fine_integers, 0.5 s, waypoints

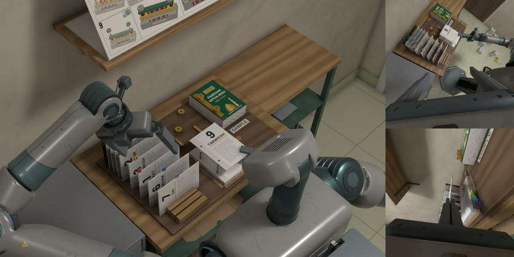R 437 -315 94, 83 56 0, 0 0 -100, 2. L 416 85 418, -4 -45 -89, -74 -59 33, 128. Base. Camera -319 631 1512, 49 -46 -74, -65 -76 5
43722,-31480,9427,-14314,7642,-7628,246,41575,8525,41844,24591,-11004,2103,12800,0,0,0

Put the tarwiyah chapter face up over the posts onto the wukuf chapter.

43604,-31391,7834,-14205,7748,-7645,46,41588,8522,41841,24594,-11003,2098,12800,2,-3,2
